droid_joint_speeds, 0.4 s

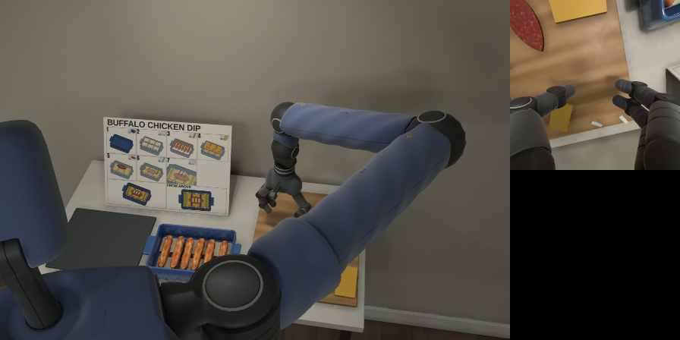R joints 88 65 -110 98 -68 -4 80, 687 -534 96, -1 0 -100, 73 68 0, 65, tips 0 -44 171, 15 43 172, -15 43 173. Torso joints 886. Camera -334 -163 1332, 69 -19 -70, -28 -96 -2

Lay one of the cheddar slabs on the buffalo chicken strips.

[-0.01, 0.09, -0.03, -0.40, 0.04, 0.15, -0.13, 0.57, 0.000, 0.000, 0.000, 0.000, 0.000, 0.000, 0.000, 0.000, 0.000, 0.005]
